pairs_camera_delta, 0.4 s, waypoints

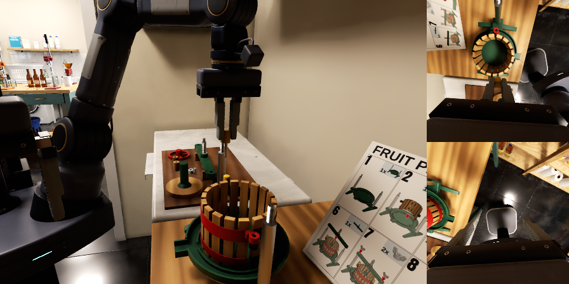R -220 84 229, -1 94 33, -76 21 -62, 110. L 26 -18 476, -2 94 33, -97 6 -23, 14. Base. Camera 436, 1 -94 -33

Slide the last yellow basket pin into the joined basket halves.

R: position x=+0 y=+0 z=+0 | L: position x=+36 y=+43 z=-79 rotation rx=-0.3 ry=+1.3 rz=-0.1 grip=-14 | base forward=+0 left=+0 turn_left=+0.0
